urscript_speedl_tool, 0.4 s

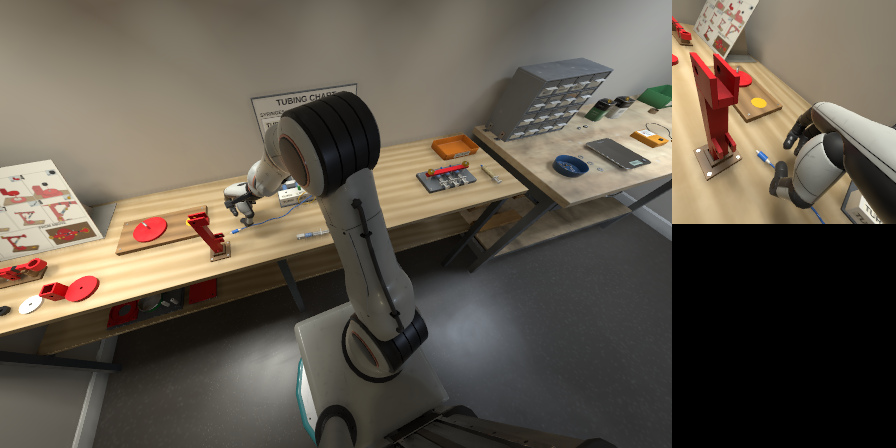R -361 674 517, -21 97 -16, -73 -4 68, 13, tips 25 42 155, 25 91 157, 9 62 106, -14 57 94, -30 55 85. Base. Camera 1589, 0 81 59, 100 0 0

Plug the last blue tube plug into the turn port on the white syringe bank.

speedl(in_tool([-0.014, -0.003, 0.063, 0.09, 0.09, 0.04]), a=5)
rq_move(231)
set_thumb([0.000, 0.000, 0.000])
set_index([0.000, 0.000, 0.000])
set_middle([0.000, 0.000, 0.000])
set_ring([0.000, 0.000, 0.000])
set_little([0.000, 0.000, 0.000])
set_base([0.000, 0.000, 0.000])
